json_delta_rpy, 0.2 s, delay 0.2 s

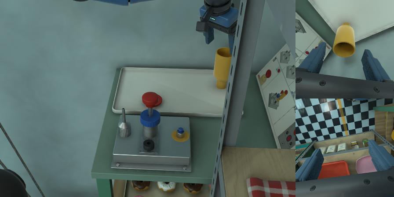R 342 -310 161, 0 0 -100, 0 100 0, 94. L 645 409 172, 19 22 -96, -75 66 0, 75. Base. Camera 518 -504 682, -7 78 -62, 100 9 -1

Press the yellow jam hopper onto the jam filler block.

{"left": {"position": {"x": 0.2, "y": 0.7, "z": -0.4}, "rotation": {"roll": 0.2, "pitch": 0.1, "yaw": 0.1}}}
